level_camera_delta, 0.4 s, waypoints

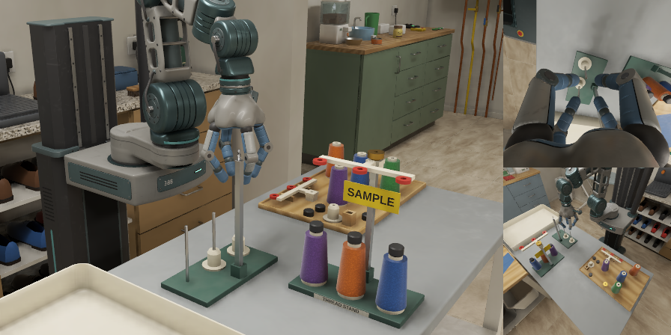R -22 399 1125, 4 100 -6, 42 -7 -90, 44, tips 0 -32 158, 31 0 157, 0 32 158, -32 0 157. Base. Camera 1398, 0 33 94, 100 -1 0

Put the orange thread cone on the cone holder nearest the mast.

R500484500500500500499t500499500i500500500m500501500r499500500 B500500500
